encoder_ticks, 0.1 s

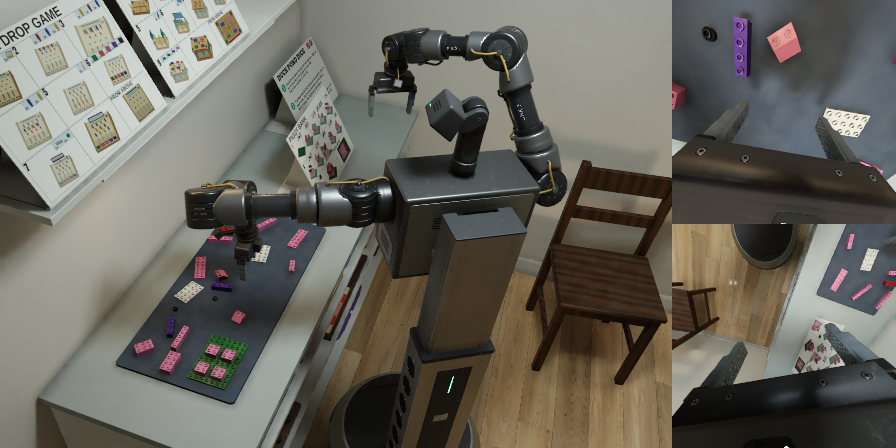R joints 155 -14 -133 84 -24 67 -155, 453 61 1299, 0 0 -100, 0 100 0, 110. L joints 85 85 -115 118 -64 -14 7, 302 521 863, 0 0 -100, 92 -39 0, 94. Torso joints 787. Base. Camera -1102 649 2266, 73 -21 -66, -22 -97 6
3810,1887,536,3002,1770,2812,288,110,3016,3015,742,3393,1322,1889,2127,94,787,0,0,2048

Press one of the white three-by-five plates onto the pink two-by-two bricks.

3809,1887,537,3004,1770,2809,289,110,3044,2920,720,3348,1327,1909,2193,94,789,0,0,2048
